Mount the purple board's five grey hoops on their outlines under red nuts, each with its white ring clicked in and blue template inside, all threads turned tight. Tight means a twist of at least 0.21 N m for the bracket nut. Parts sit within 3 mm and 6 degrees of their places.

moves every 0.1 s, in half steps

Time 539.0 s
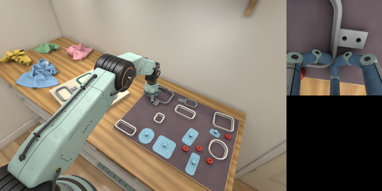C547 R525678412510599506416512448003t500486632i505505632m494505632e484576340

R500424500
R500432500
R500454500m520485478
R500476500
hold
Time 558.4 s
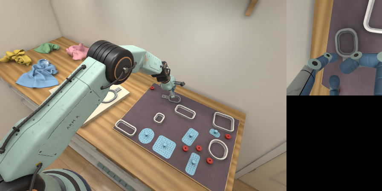C547 R556659413546583532431556454009t500500646i517510608m484510608e483563335

R501464502
R500484500
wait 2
Rt500500501i500500501m500500501
Rt500488504i503502511m497502511
Rt500462509i517510531m482510531
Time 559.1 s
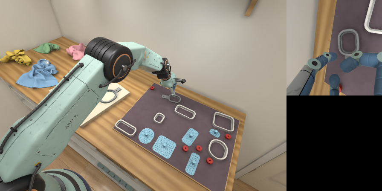C547 R556656413546583531431556453015t500494649i518510614m482510614e483560334

Rt500436505i540523538m460523538
Rt500439499i549528527m451528527
Rt500453492i536521510m464520510
Rt500476492i520512499m480512499
hold
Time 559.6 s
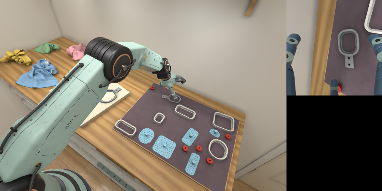C547 R556656413546583531431556453142t500420648i569540648m432540647e483560334

hold
Rt500504499i496497499m504497499
Rt500516500i490494500m510494500
Rt500514500
Rt500510500i491495500m509494500
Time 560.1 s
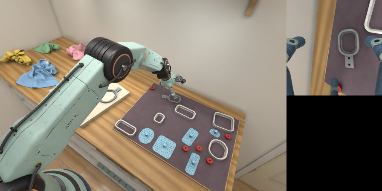C547 R556656413546583531431556453122t500433647i561535647m439535647e483560334

Rt500505500i491495500m509494500
Ri491495500m509495500
Rt500504500i491495500m510495500
Rt500505500i491495500m510495500
Rt500507500i491495500m510495500
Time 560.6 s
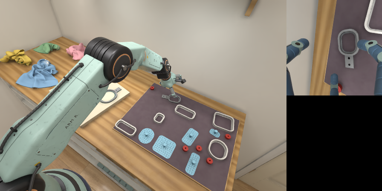C547 R556656413546583531431556453097t500439647i548528647m453527647e483560334

Rt500508500i491495500m510494500
Rt500508500i491494498m510494496
Rt500508500i490494494m510494492
Rt500508499i490494490m510494488
Rt500509498i489494487m510494489
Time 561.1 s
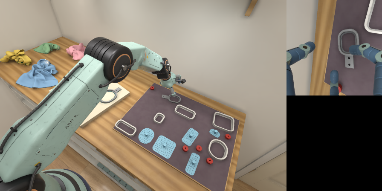C547 R556656413546583531431556453065t500452646i533519640m469518638e483560334

Rt500512493i490494491m510494493
Rt500512490i490494495m510494497
Rt500513488i491495498m506497499
Rt500511492i495497499m505497499
Rt500508496i495497500m504498500
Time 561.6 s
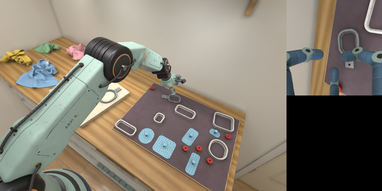C547 R556656413546583531431556453034t500471633i520512632m480512633e483560334

Rt500506499
Rt500505500
Rt500505500m501499500
Ri499500499m501499499
Rt500505497i494497496m506496496
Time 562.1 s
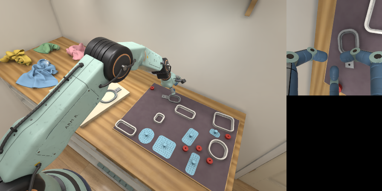C547 R556656413546583531431556453025t500478633i517510632m483510632e483560334

Rt500502500i499500500m500499500
Rt500504498i494497497m505497497
Rt500500501i503501502m497502502
hold
Ri504502502 B500498500
B500494500
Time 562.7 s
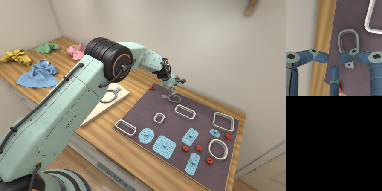C547 R556656413546583531431556453023t500480632i517509632m483510632e483560334

B500489500
B500484500
B500479500
B500475500
B500473500
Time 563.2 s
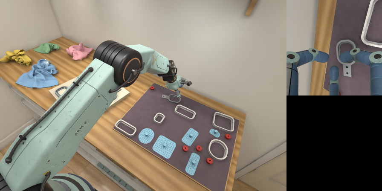C547 R564656408546583531431556453024t500480632i517510632m483510632e491560329

B500470500
B500467499
B500465499
B500464500
B500463500
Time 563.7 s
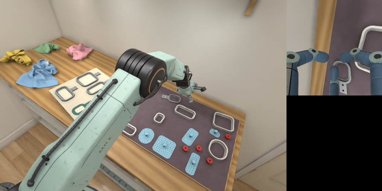C547 R580656398546583531431556454024t500480632i517510632m483510632e507560319

B500463500
B500464500
B500465500
B500467499
B500469499
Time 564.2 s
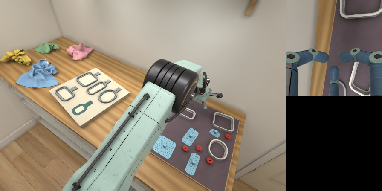C547 R597656387546583531431556454024t500480632i517510632m483510632e523560308

B501472500
B501475500
B500478500
B500482500
B500487500
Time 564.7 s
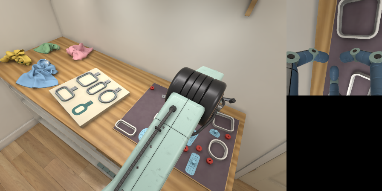C547 R609656380546583531431556454024t500480632i517510632m483510632e535560301

B500492500
hold
hold
hold
hold
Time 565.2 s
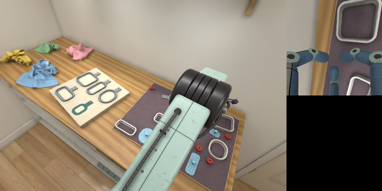C547 R610656379546583531431556454024t500480632i517510632m483510632e536560300

hold
R495500503503508505500
R486502507508516509500
R475504512514528517500
R466504518518540524500
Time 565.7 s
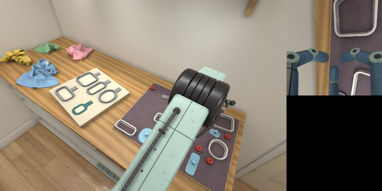C547 R607656381544584531422553466024t500480632i517510632m483510632e536561301

R458506524522552529500
R452508525522560533500
R452508525524562535500
R450508526522562533500
R452506525520564533500
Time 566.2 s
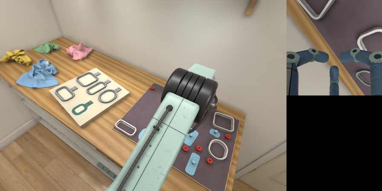C547 R594658388534590528407528525024t500480632i517510632m483510632e532563305

R451506528518564534500
R453506527518564534500
R452508525517566532500
R450508526514566532500
R451508528512568533500
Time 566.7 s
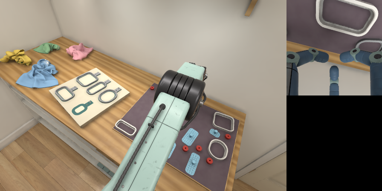C547 R580660395523594526438494578024t500480632i517510632m483510632e528568309

R453508527510568532500
R452506525509568530500
R452512525507568529500
R452516525506566530500
R459526521504556524500
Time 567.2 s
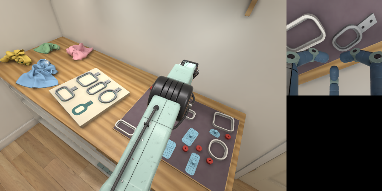C547 R567663402510597522502477597024t500480632i517510632m483510632e525577314

R468532517502546518500
R481534511502528513500
R493530504502510506500
R498518501
R500504500500500500500
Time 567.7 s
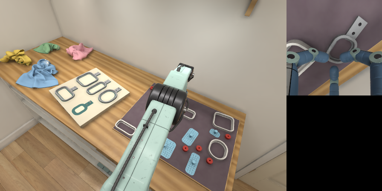C547 R562671405506597522526477594024t500480632i517510632m483510632e524584316

R500500500
hold
R500502500
R497516502
R493530504
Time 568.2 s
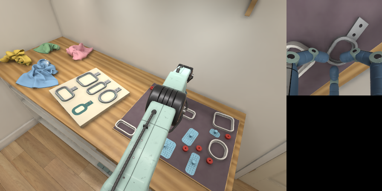C547 R561673405506597521526478594024t500480632i517510632m483510632e524586316

R495538503
R498538501
R500530500
R500520500
R500510500
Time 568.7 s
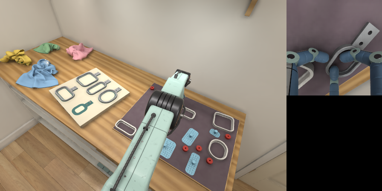C547 R561681406506597522526478594024t500480632i517510632m483510632e524593317

hold
Rt500499501
Rt500505501i496498500m504498500
hold
R501504502i496498500m504498500
Rt500504500i496497500m504497500
